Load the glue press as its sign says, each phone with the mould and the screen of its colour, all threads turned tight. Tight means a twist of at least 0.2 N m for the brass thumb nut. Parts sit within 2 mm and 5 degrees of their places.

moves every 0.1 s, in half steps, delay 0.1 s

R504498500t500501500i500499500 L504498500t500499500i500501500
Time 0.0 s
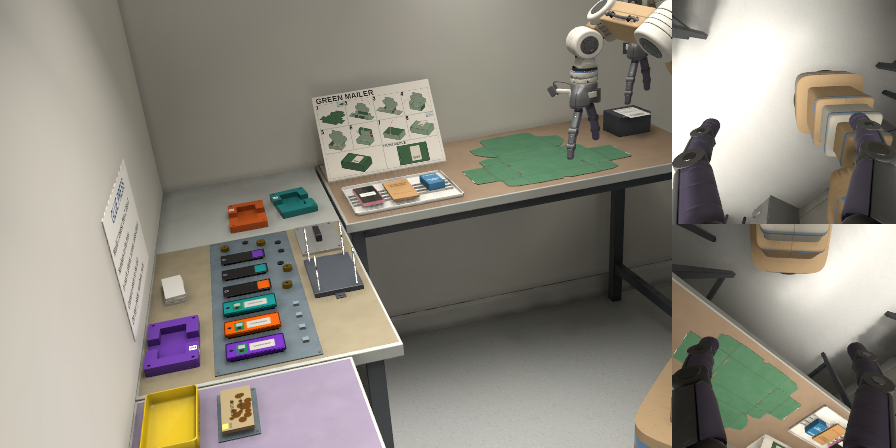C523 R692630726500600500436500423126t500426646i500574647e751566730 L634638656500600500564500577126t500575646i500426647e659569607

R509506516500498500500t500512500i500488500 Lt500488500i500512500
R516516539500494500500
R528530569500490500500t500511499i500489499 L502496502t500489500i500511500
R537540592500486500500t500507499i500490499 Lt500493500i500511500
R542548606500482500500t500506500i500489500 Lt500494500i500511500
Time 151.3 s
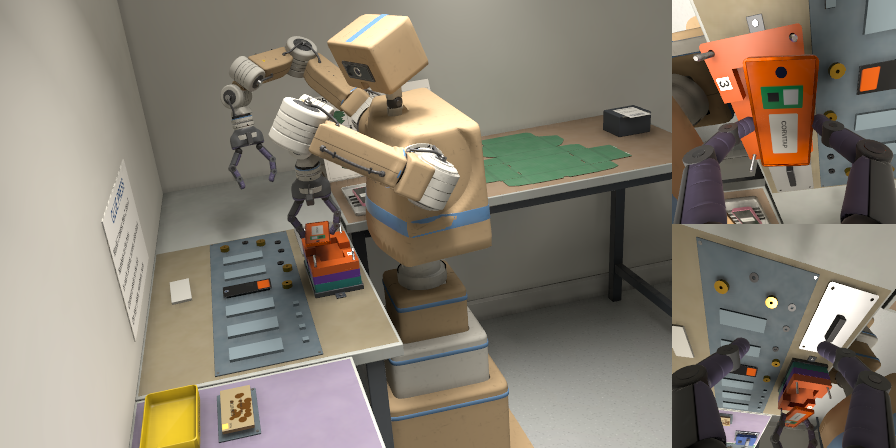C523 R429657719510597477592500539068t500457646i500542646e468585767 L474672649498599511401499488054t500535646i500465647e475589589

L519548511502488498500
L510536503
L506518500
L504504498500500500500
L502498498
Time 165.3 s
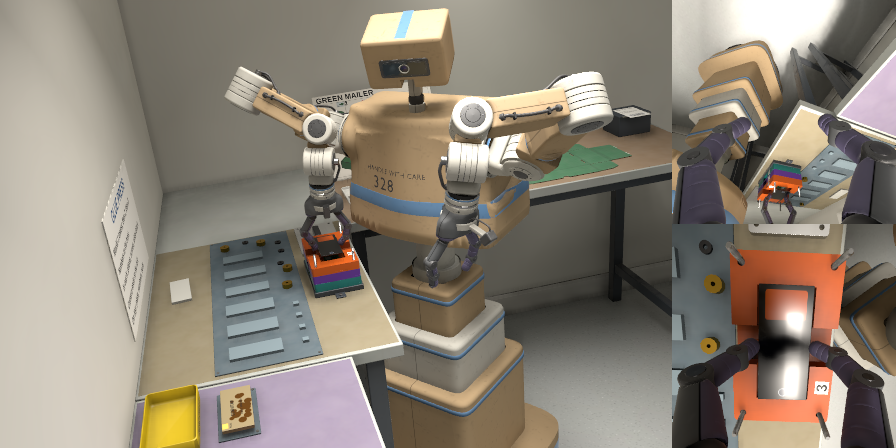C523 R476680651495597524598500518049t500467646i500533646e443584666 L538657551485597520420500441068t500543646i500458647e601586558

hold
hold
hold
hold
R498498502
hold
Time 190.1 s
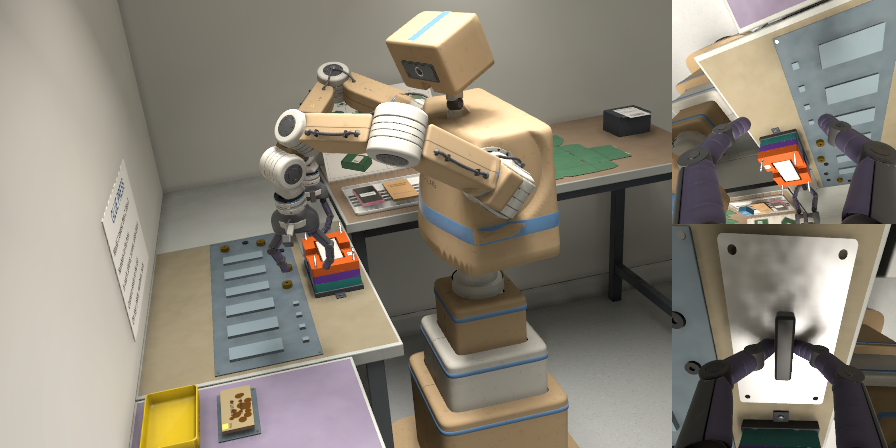C523 R466697710500600500598500517013t500485646i500515646e491603752 L468657576503597524401500510068t500543646i500458647e520584540

R502496500i500465478
Rt500527486i500464478
Rt500526486
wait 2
R502494500
R502490500
R502482498
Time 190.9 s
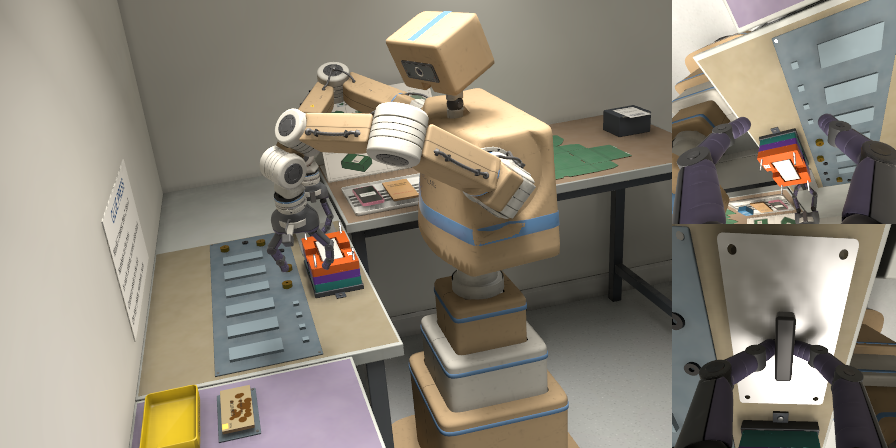C523 R466697711500600500598500517011t500486645i500514646e491603752 L468657576502597524401500510068t500543646i500458647e520584539

R504472498
R504454500
R502432498
R502408496
R503392486
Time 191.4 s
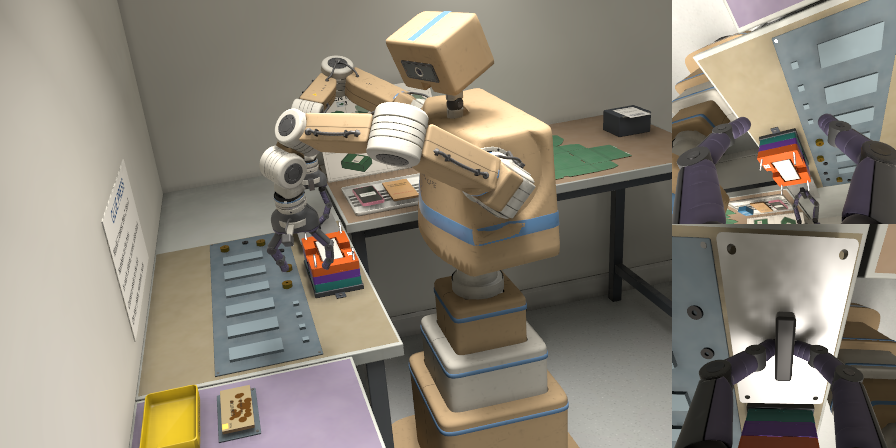C523 R466684710500600500598500517011t500486645i500514646e495597753 L468657576502597524401500510068t500543646i500458647e521584539

R510392455e516428459
R516408423e504426434
R521444397e486448417
R524474381e471472407
R525492372e467484398
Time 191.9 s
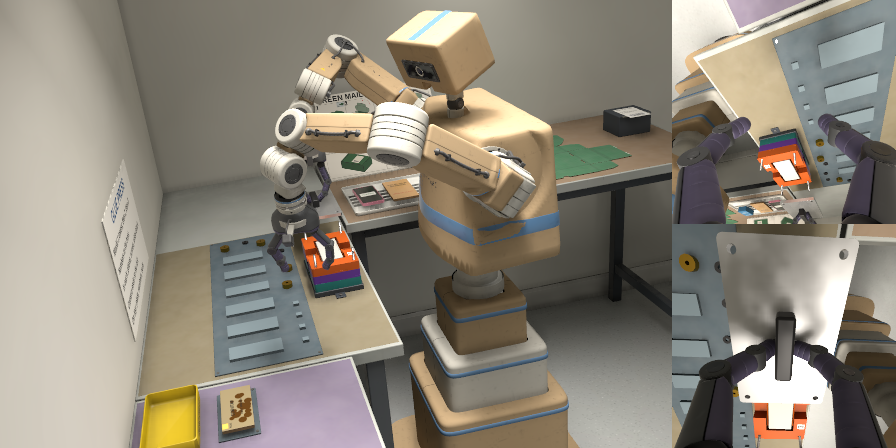C523 R470666690500600501598500517011t500486645i500514646e494583737 L469657576502597524401500510068t500543646i500458647e520584539

R527494370e470490391
R526496378e478494395 L504498500
R524496387e487498399
R519496407e494500416
R516496423e498502430
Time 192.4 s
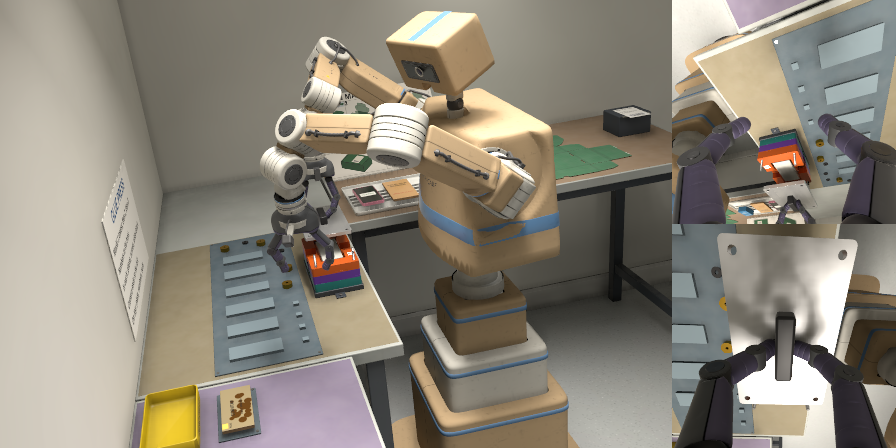C523 R475666662500600501598500518011t500486645i500514646e490581715 L469657576502597524401500510068t500543646i500458647e520584539

R511494447
R508494466
R505494486
R504496498
hold
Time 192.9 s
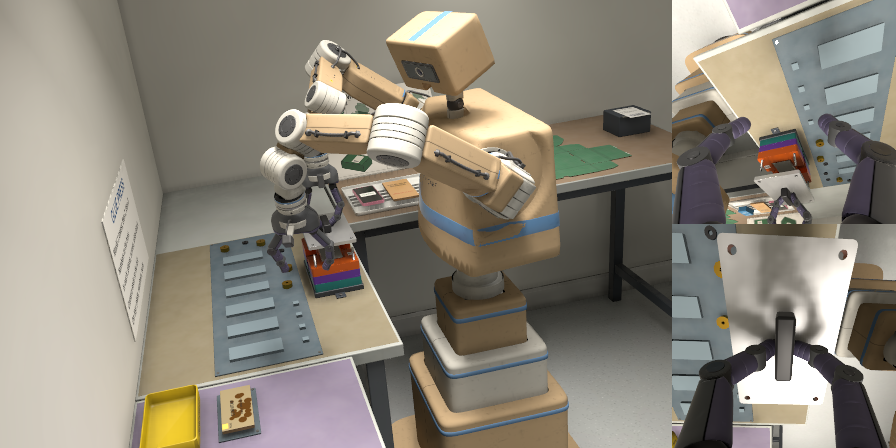C523 R477666651500600500598500517011t500486645i500514646e490581703 L469657576502597524401500510068t500543646i500458647e521584539

hold
hold
hold
hold
R502496504
hold
